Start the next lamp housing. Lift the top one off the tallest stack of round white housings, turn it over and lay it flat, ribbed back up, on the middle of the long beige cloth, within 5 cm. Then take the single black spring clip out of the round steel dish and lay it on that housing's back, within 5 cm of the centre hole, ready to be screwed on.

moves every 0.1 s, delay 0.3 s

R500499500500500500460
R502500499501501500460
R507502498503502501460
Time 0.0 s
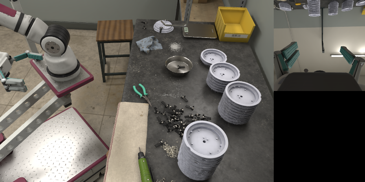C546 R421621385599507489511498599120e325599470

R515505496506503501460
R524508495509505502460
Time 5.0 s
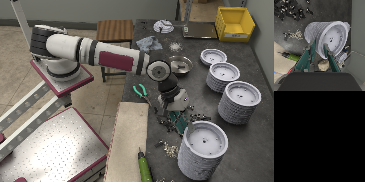C546 R542668365542587473573450454026e431606400

hold
hold
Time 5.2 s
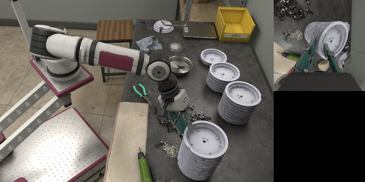C546 R542668365542587473573450454026e431606400

hold
hold
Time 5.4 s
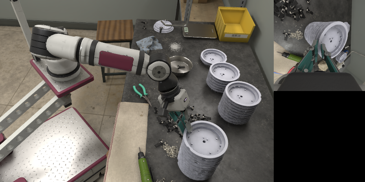C546 R542668365542587473573450454009e431606400

hold
R499497500
R499494500
R499488501
R499482501
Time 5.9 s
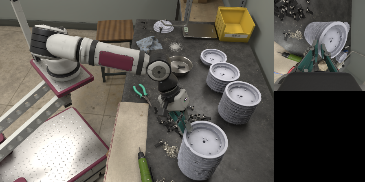C546 R542668365542587473573450454009e431606400

R498481500
R499484500
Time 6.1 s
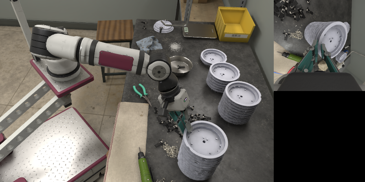C546 R542667365542587474574450454009e431606400

R499490500
R499495501
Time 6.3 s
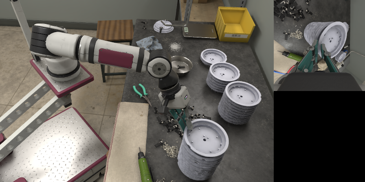C546 R542664365542587474574450454009e431605401

hold
hold
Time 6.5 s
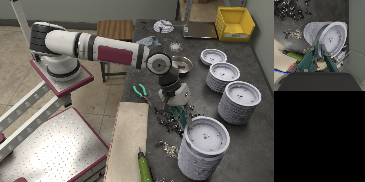C546 R542661365542587474574450454009e431604401

hold
hold
R499497500
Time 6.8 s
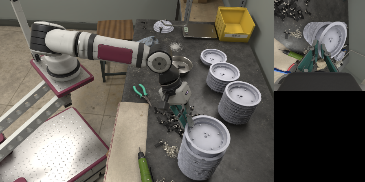C546 R542660365542587473574450454009e431604401

R498496500
hold
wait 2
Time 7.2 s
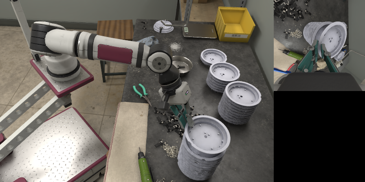C546 R542660365542587474574450454009e431604401

R498497502498499500500
R497496503497497501500
R495495506494494502500
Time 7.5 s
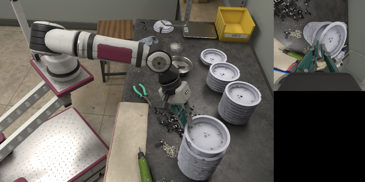C546 R542659365542587474574450454009e431604401

R493495508492491503500
R492495510490488504500
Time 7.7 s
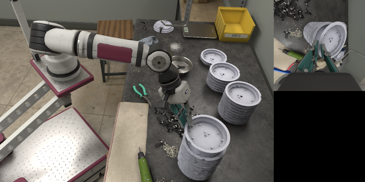C546 R542659365542586473574450456009e430603402

R492495510489487505500
R491494511488486505500e491485509
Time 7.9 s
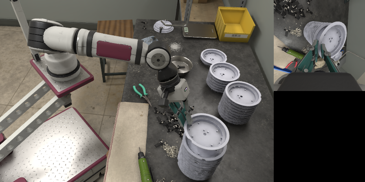C546 R541659367542586471578449462009e429602402

R490495511488486505500
R490496510487486504500
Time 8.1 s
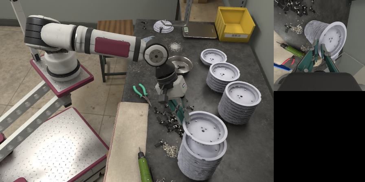C546 R539658369542585468582449474009e428600403

R490497509487486503500
R489497509488486503500
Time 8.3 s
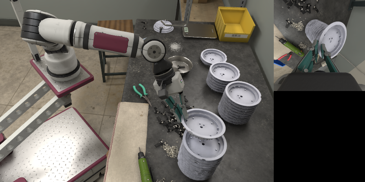C546 R537657371542583464586451487009e426597405

R489497509488486503500
R489498509487487502500
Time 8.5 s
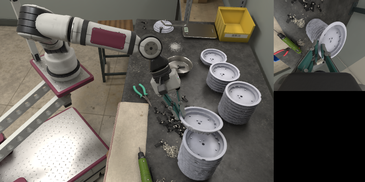C546 R535657373544581461588453502009e423594407

R489499508487487502500
R488500507486487502500
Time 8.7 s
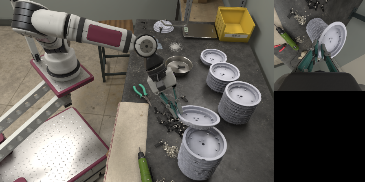C546 R533657375546578458588456515009e420591408

R488500507486487501500
R488500507486487501500
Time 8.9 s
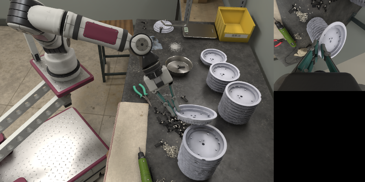C546 R531657377550574455587459528009e417589410

R488501506486487501500
R488501505486487501500
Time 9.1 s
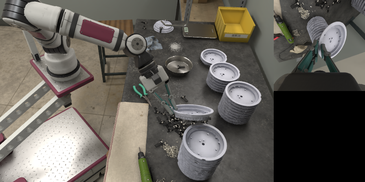C546 R529658378553570453584464541009e414587412

R488501505486488501500
R488502505485488501500
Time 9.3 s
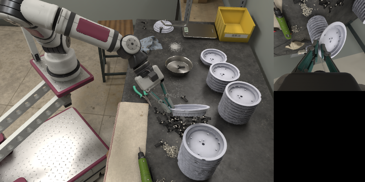C546 R526658380557566451579470553009e411584414

R488503504485488500500
R488503504485489500500
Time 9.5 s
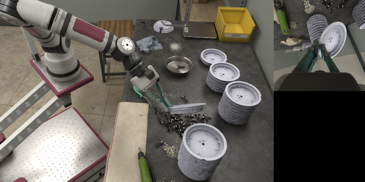C546 R524659381562561450574476563009e408583415

R488503504485489500500
R488503504484489500500
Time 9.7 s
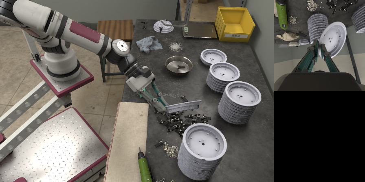C546 R521660382566555449568485572009e405584414

R488504504484489500500
R488504503484490500500
